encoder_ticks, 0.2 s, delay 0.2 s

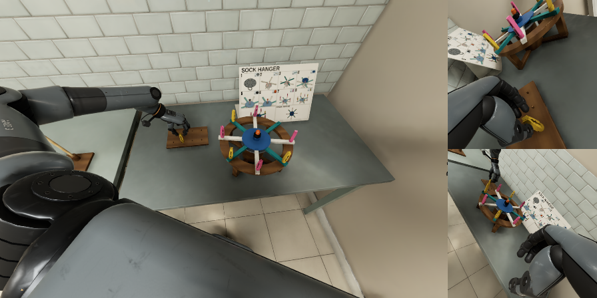R joints 56 130 -56 116 149 -60 -56, 421 -419 1152, 1 0 -100, 62 79 0, 38, tips 17 20 124, 26 74 124, 6 74 124, -13 40 67. L joints 44 89 -67 95 128 -41 -64, 516 402 879, -1 2 -100, -55 84 2, 20, tips 16 -28 124, 25 -65 125, 6 -65 125, -13 -40 67. Torso joints 700. Base. Camera 118 25 1445, 55 20 -81, 35 -94 0
2685,3521,1414,3367,3744,1361,1415,38,17,20,124,26,74,124,6,74,124,-13,40,67,2545,3062,1286,3125,3500,1576,1324,20,16,-28,124,25,-65,125,6,-65,125,-13,-40,67,700,0,0,2048

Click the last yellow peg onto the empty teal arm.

2685,3521,1414,3367,3744,1361,1415,38,17,19,124,26,74,124,6,75,124,-13,40,67,2537,3049,1285,3112,3497,1582,1316,7,16,-35,124,24,-57,125,6,-58,125,-13,-40,66,700,0,0,2048
